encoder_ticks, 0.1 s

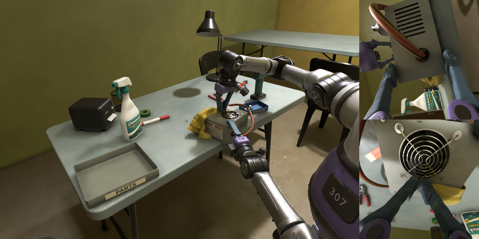R joints -22 85 39 123 -96 106 -91, 351 -483 104, 10 -16 -98, 87 49 1, 2. L joints 49 -15 -83 75 -140 5 -83, 346 -369 43, 9 -100 0, 0 0 -100, 87. Torso joints 38. Camera 582 389 548, -5 -88 -48, -99 9 -7
1796,3016,2496,3445,958,3259,1011,2,2607,1882,1098,2904,454,2101,1105,87,38

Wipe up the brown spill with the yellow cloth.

1761,2942,2569,3469,923,3320,969,0,2605,1881,1099,2902,453,2101,1104,78,39
